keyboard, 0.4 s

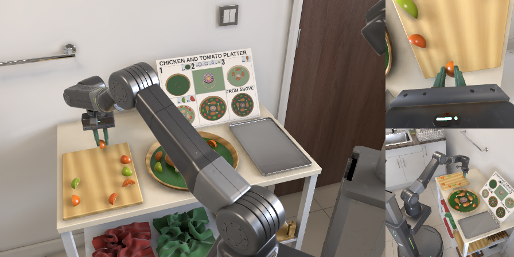R -347 804 1114, 0 100 0, -98 0 -20, 20. Base. Camera 866, -1 56 83, 100 1 0

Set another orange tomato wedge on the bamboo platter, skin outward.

> d91 r9 w20 q18 x4
